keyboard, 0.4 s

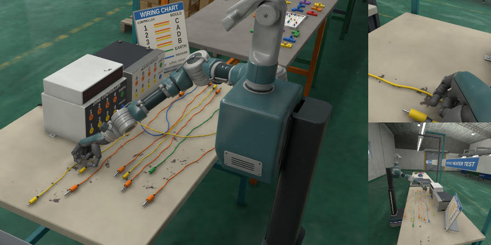R -277 1085 1410, -18 88 -44, -91 2 41, 11, tips 17 29 106, 18 66 108, 6 43 74, -10 40 66, -22 39 59. Base. Camera 1948, 4 53 85, 100 -7 0

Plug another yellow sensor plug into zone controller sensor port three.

> a4 f16 s10
